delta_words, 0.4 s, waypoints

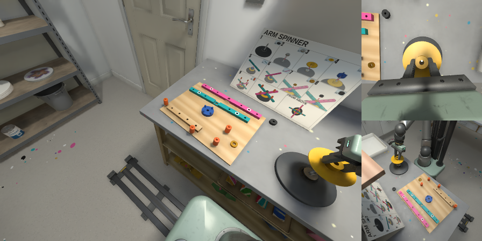R 422 357 135, 17 95 26, 83 0 -56, 33. Base. Camera 492, 0 78 62, 100 0 0

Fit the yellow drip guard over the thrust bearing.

R down 10 away 1 close 10 B500500500
